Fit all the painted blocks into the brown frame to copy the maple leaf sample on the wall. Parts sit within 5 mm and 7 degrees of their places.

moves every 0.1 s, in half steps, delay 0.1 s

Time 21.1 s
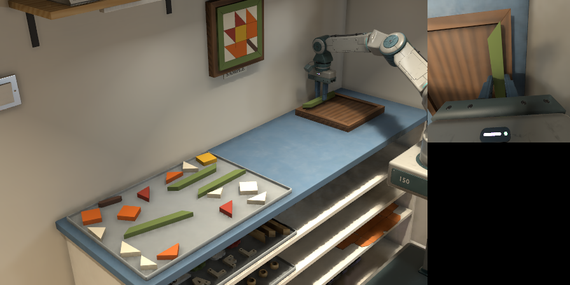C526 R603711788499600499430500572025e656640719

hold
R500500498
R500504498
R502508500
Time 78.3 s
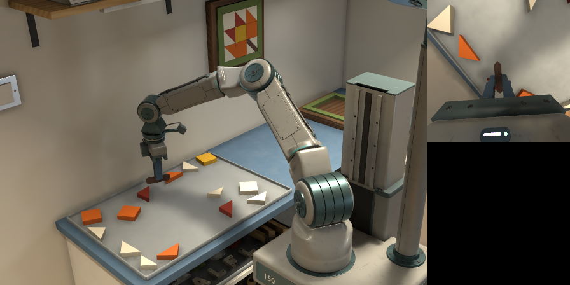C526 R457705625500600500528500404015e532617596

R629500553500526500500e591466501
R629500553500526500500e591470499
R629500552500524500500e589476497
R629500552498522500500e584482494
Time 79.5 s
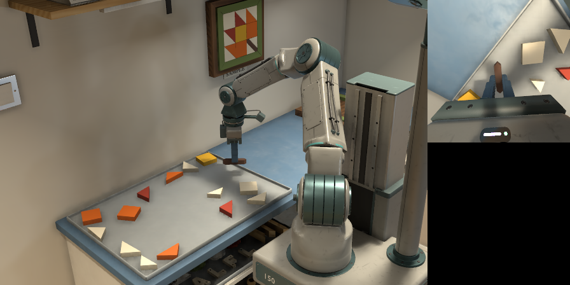C526 R508705646499600500500500400015e564605592

R500500500
hold
Re485490492
Re472482488
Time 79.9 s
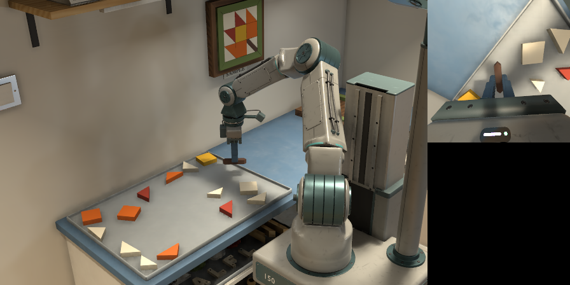C526 R508705646500600499500499400015e563604591

hold
R500500500
hold
hold
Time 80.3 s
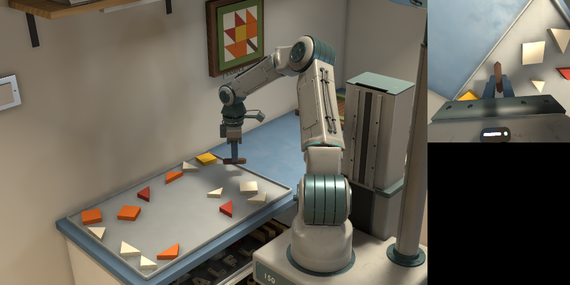C526 R508705646499600500500500400015e560603590

hold
B499500500
B494500500
B487500500
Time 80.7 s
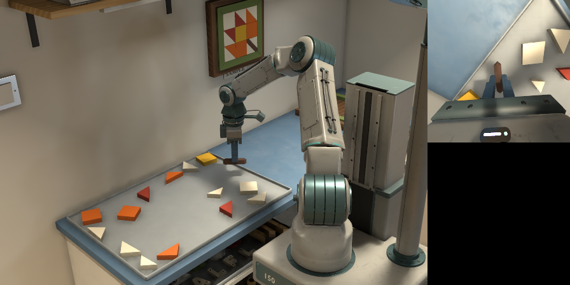C526 R509705647500600500500500400015e561603591

B480500500
B474500500
B467500500
B461500500
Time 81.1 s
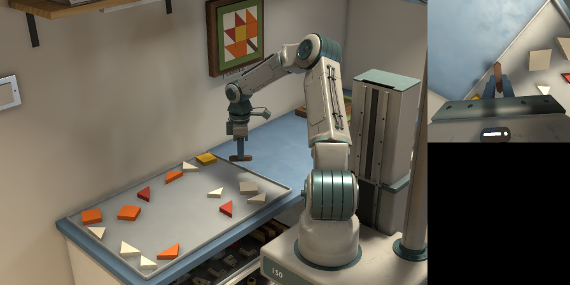C526 R515705653500600500500500400015e568603598

B455500500
B450500500
B445500500
B440500500
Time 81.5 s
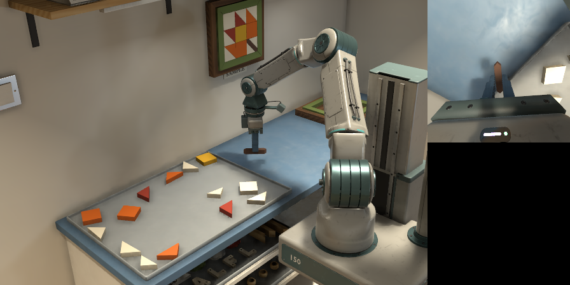C526 R532705669500600500500500400015e582603611

B436500501
B432500501
B429500501
B426500500
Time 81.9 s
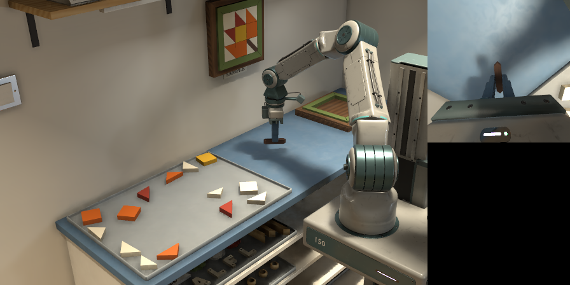C526 R552705688500600500500500400015e602603630

B424500500
B423500500
B422500501
B422500501
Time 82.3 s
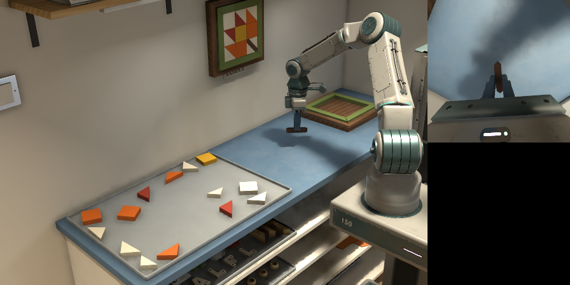C526 R575705710500600500500500400015e624603652

B422500501
B423500500
B424500500
B426500500
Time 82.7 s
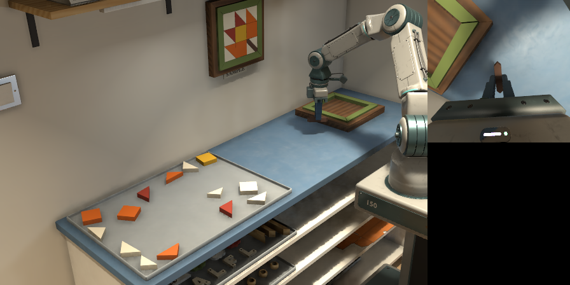C526 R594705729499600500500500400015e647603674

B429500500
B433500500
B436500500
B440500501
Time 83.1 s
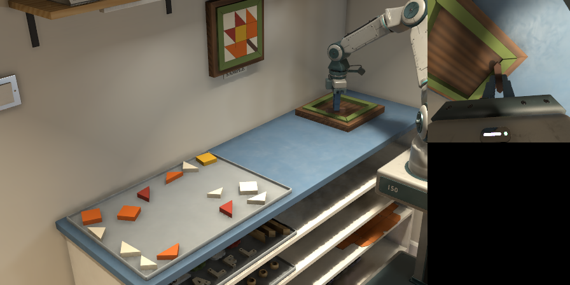C526 R615705749499600500500500400015e667603693

B444500501
B450500501
B455500500
B461500500
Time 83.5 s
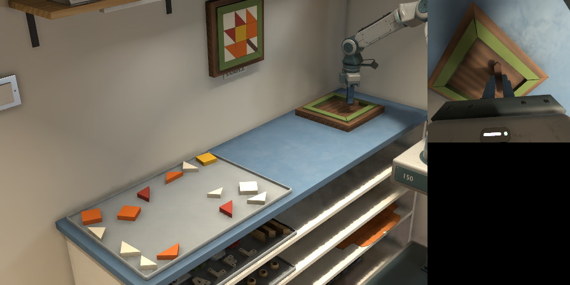C526 R630705763499600500500500400015e682603708

B467500500
B473500500
B480500500
B487500500
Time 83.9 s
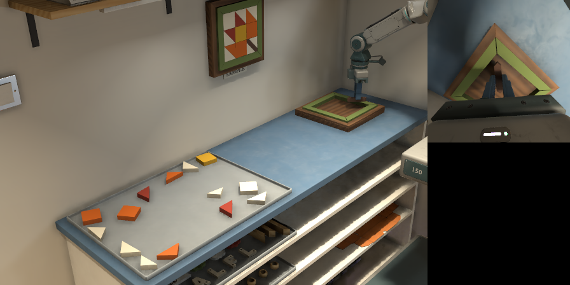C526 R638705772499600499500499400015e690603716

B494500500
hold
hold
R501510494e509506505
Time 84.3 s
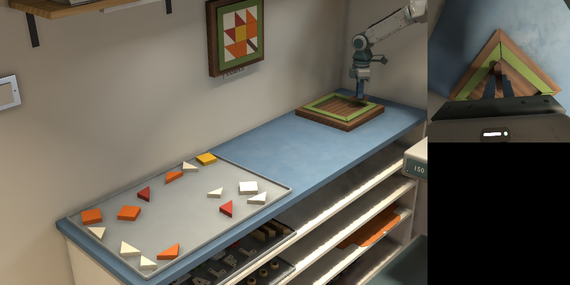C526 R639705772500600500500500400015e692603717

R502520488e519510507
R502520488502502502500e520512509
R501512492e515508506
R499506494
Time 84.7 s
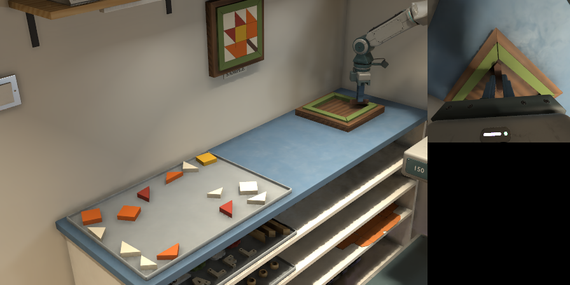C526 R639708770499600501500501400015e695605718

hold
R500500500
hold
hold
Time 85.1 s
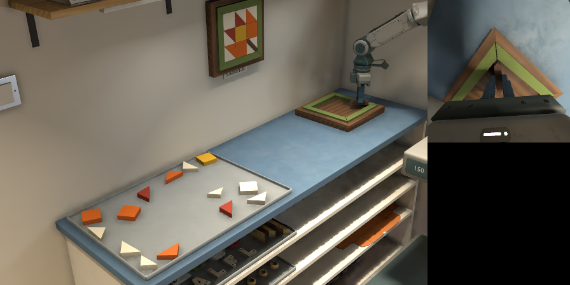C526 R639709770499600501499501400015e695605719

R500508500
R500518500
R502524500
R506524501
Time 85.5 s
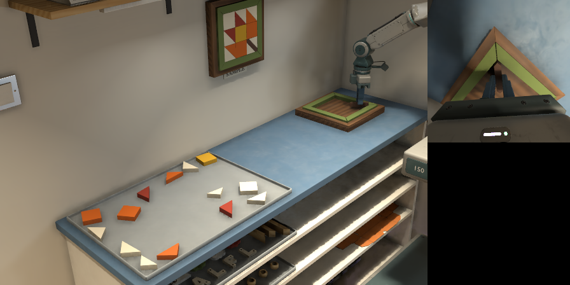C526 R639712770499600501500501400015e695606720

R506516499498500500500
hold
hold
R500502500500500500510
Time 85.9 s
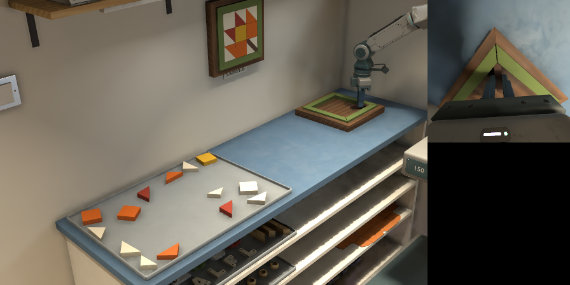C526 R640714770499600500500500400015e695607721

R500502500500500500509
hold
hold
R500496498
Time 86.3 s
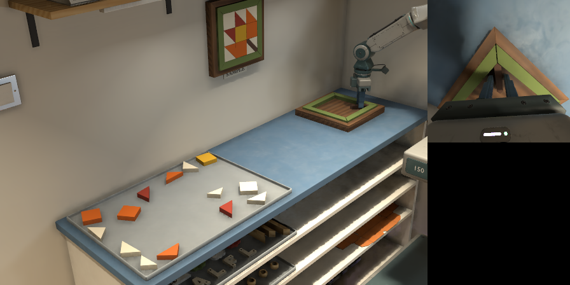C526 R640714770499600500500500400024e695607721

R500482498
R497468492e496478484
R479464467e493472479
R454470436500502500500e491472477
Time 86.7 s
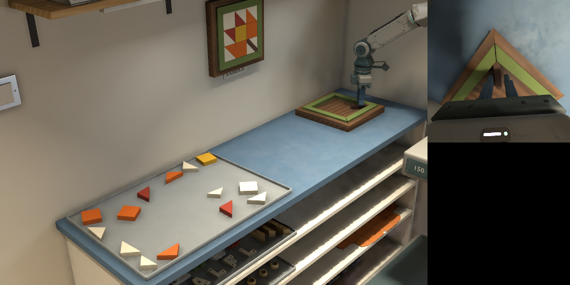C526 R638709768499600500499500400024e695604718

R435482407500506500500e494484485
R425490392500508500500e480484485
R420498383500510500500e459478482
R416500381500512500500e440472475
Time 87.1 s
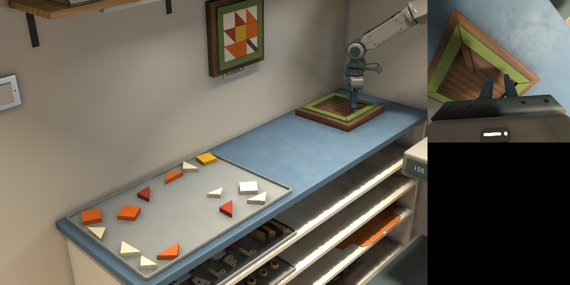C526 R624706747499600500494500400024e690599714

R416500381500514500500e431474472
R419502381500514498500e427478470
R419500381498514500500e425482469
R417500381498516500500e424486467
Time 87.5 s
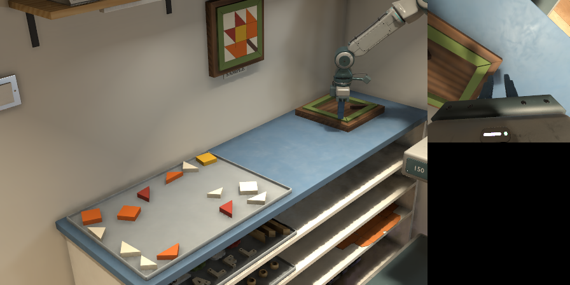C526 R605707719499600500483500401024e676594708

R418500383500518500500
R420502383500518500500
R420502383500518500500e426512481
R418500383500518500500
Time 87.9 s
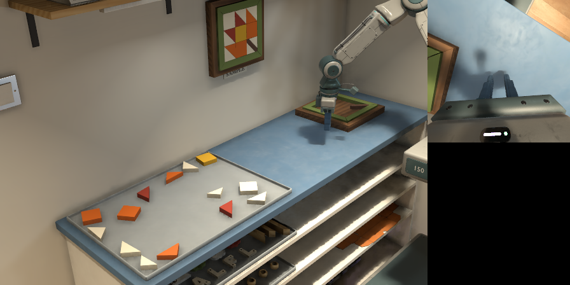C526 R590707698500600501472501404024e660594701

R418500383500518500500
R417500381500518500500
R419502381498518500500e416528468
R418502383498518500500e418536468
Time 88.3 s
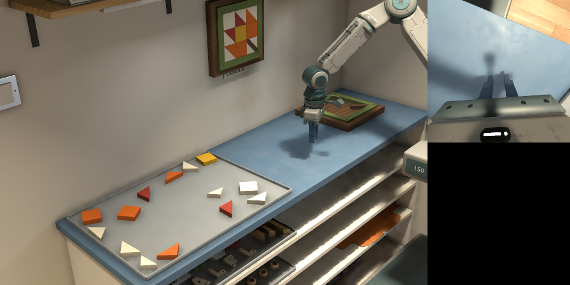C526 R572707671500600500458500409024e643598694

R418502383500518500500e417536456
R417500381500516500500e417538446
R417500381500516502500e418548452
R418502383500516502500
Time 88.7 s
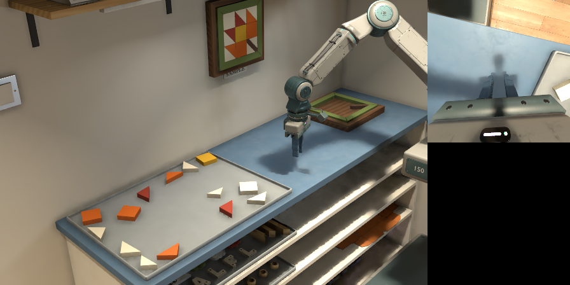C526 R557707650500600500449500414024e625606685

R418502383500516502500
R417502379500514500500e424560424
R417502381500512500500e426572424
R420502385500512500500
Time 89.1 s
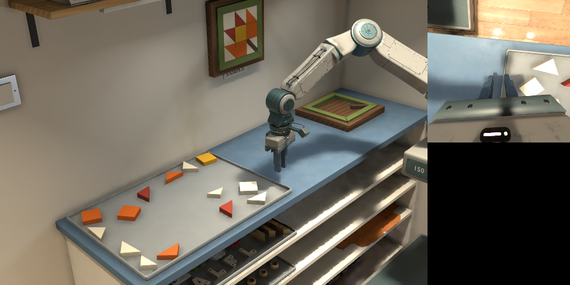C526 R540708625501600500440501420024e609619670

R428502396500510502500
R438502410500508502500
R452500434
R467500456498502502500
